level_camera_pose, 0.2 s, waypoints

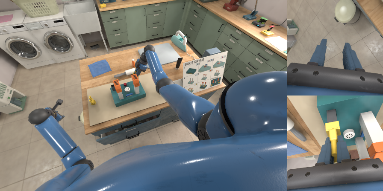R -63 661 608, -46 87 -20, 38 -1 -92, 14. L -557 674 266, -34 86 37, 74 49 -46, 40. Base. Camera 1710, 0 85 53, 100 0 0
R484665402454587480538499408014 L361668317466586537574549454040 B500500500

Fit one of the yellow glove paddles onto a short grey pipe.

R485667402454587481538500408001 L361668317466587537575548454040
